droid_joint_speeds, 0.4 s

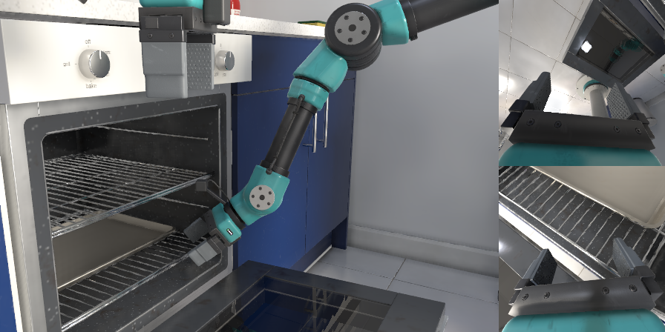R joints 7 102 57 -14 -30 -25, 792 -144 20, 78 24 -58, 36 -93 10, 94. L joints 4 48 98 -34 38 24, 664 313 405, 0 0 -100, 0 -100 0, 94. Camera 517 787 435, 16 -96 -24, -99 -16 0

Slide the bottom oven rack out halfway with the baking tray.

[0.01, 0.03, -0.04, -0.02, 0.01, 0.01, 0.00, 0.00, 0.00, 0.00, 0.00, 0.00, 0.00, 0.00]
